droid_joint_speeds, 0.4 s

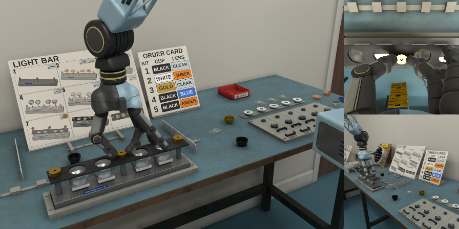R joints -71 43 -24 99 25 42 119, 460 560 906, 0 1 -100, 10 -100 -1, 19, tips 0 -22 175, 30 95 176, 0 20 177, -30 106 172. Torso joints 523. Base. Camera -289 663 1308, 88 -28 -39, -32 -95 -4

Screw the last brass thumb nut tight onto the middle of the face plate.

[-0.32, 0.13, -0.44, -0.01, 0.41, 0.13, 1.56, 0.98, 0.000, 0.000, 0.000, 0.000, 0.000, 0.000, 0.000, 0.000, 0.000, 0.000, 0.000, 0.000, 0.000, 0.000, 0.000, -0.002]
